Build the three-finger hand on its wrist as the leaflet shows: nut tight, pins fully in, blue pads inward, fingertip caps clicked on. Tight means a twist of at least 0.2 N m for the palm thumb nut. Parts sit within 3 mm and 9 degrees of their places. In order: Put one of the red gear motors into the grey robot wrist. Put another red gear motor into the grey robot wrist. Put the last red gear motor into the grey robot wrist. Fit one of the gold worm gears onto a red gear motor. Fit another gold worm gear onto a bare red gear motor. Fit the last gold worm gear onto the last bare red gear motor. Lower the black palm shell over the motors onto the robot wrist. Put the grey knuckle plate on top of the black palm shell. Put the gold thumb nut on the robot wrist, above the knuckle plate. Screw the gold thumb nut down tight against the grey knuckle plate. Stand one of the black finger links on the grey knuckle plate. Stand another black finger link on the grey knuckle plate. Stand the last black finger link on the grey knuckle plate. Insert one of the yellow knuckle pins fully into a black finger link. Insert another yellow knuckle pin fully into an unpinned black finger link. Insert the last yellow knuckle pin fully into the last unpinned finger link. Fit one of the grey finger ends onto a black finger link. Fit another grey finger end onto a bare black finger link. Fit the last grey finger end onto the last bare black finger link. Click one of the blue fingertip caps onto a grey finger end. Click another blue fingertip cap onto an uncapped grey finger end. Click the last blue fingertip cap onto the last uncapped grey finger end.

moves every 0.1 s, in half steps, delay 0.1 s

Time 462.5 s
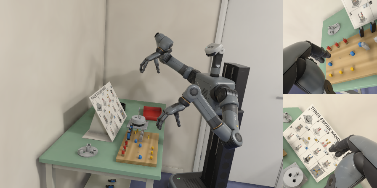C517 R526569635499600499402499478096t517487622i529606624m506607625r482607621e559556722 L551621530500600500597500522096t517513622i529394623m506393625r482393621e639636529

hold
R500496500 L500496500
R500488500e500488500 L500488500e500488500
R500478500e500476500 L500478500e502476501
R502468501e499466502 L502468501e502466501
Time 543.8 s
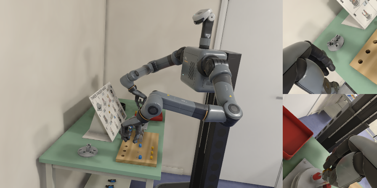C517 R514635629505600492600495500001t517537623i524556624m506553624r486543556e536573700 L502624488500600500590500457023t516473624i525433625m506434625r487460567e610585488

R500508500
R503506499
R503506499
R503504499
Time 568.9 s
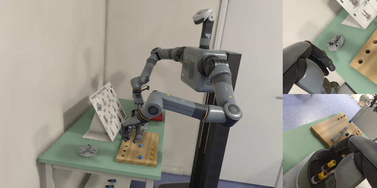C517 R512643625504600501514500401096t517485621i529606623m506606625r483600621e541549714 L502625488500600500590500457023t516473624i525433625m506434625r487460567e610585489

Rt501519504i500490503m499489501
hold
hold
R500506500
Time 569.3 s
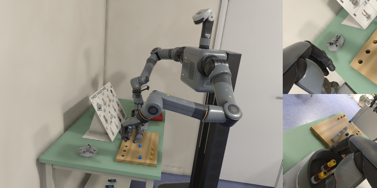C517 R512643625504600501514500401096t517485621i529606623m506606625r483600621e541549714 L502624488500600500590500457023t516473624i525433625m506434625r487460567e610585489

R500512500
R502514501t500518504i500489503m499488501r500497501
R502514501
hold
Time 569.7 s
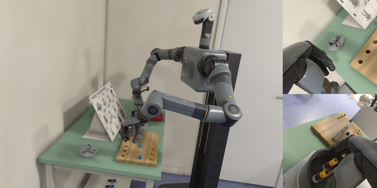C517 R512646625504600501514500401096t518486621i529606623m506606625r483600621e541551714 L502625488500600500590500457023t516473624i525433625m506434625r487460567e610585489

Ri500490503m499488501
R500500500t499518504i500491503m499488501
Ri500490503m499488501
Ri500490503m499488501
Ri500489503m499488501
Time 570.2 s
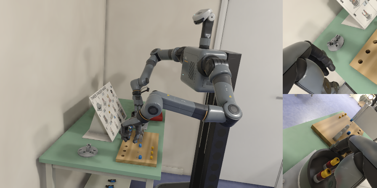C517 R513646625504600501514500401096t517485621i529606623m506606625r483600621e541551714 L502624488500600500590500457023t516473624i525433625m506434625r487460567e610585489

Rt500513503i500492502m499491501r500498500
Rt500504502i500498501m500497501r500499500
R500498500t500499500i500501500m500501500r500501500
Rt500499500i500501500m500501500r500501500
Rt500499500i500502499m500502499r500502500
R500494500t500499500i501505498m500503499r500503500
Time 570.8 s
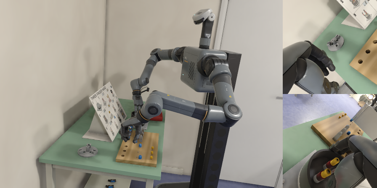C517 R513646625504600501514500401096t517482620i529608623m506608624r483601621e541551714 L502624488500600500590500457023t516473624i525433625m506434625r487460567e610585489

R500486500t500496499i501506496m500506497r499508499
R500472500t500492495i501512492m500510494r499513495
R500462500t500494496i501509494m500507495r499512495
R500458500t500498498i501505497m500503498
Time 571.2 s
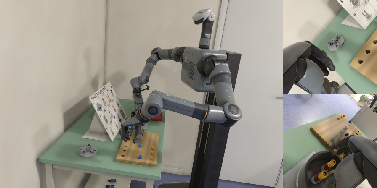C517 R512641625504600501514500401096t517476616i530618617m506617619r481613617e542548715 L502625488500600500590500457023t516473624i525433625m506434625r487460567e610585489

R500460500t500502500i500497501
R500468500
R500480500m500499500
R500492500
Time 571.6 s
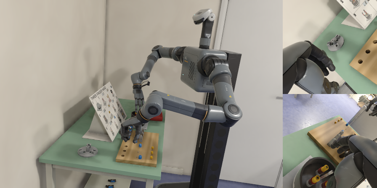C517 R513634625504600501514500401096t517478617i530615618m506617619r481616616e543544716 L502624488500600500590500457023t516473624i525433625m506434625r487460567e610585489

hold
hold
R498490506 L491504507t500502500i500498500m500498500
R496480511 L479508515
